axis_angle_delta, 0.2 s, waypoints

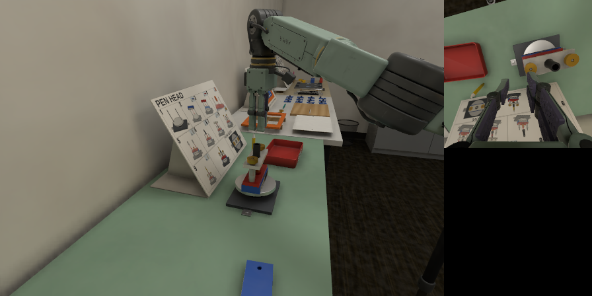R 719 -130 988, 1 0 -100, 46 89 0, 32. Camera 761 541 1186, 9 -92 -38, -100 -9 -2

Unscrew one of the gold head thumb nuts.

position: -0.1 2.6 0.0; rotation: 0.02 0.02 -1.00 16.5
